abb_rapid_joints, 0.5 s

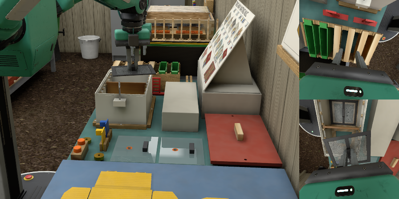R joints 130 36 -126 117 -65 68 -37, 494 -159 977, 0 0 -100, 97 23 0, 11. L joints 119 47 -119 123 -77 73 -21, 474 204 933, 0 -1 -100, -100 0 0, 42. Torso joints 551. Base. Camera 649 -1402 1344, -7 93 -36, 100 8 0
T_ROB_R: MoveAbsJ [129.6,35.9,-125.9,117.1,-65.3,68.1,-36.8], vmax, fine, tool0;
T_ROB_R: g_MoveTo 10.8;
T_ROB_L: MoveAbsJ [119.1,46.8,-119.4,122.9,-77.4,73.3,-20.6], vmax, fine, tool0;
T_ROB_L: g_MoveTo 41.8;
Set_torso [551.5];
Set_base [0.0,0.0,0.0];

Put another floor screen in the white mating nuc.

T_ROB_R: MoveAbsJ [125.6,36.9,-125.6,123.6,-71.7,65.3,-15.6], vmax, fine, tool0;
T_ROB_R: g_MoveTo 0.0;
T_ROB_L: MoveAbsJ [117.8,47.9,-120.8,123.2,-79.7,72.3,-21.0], vmax, fine, tool0;
Set_base [0.1,0.0,0.0];
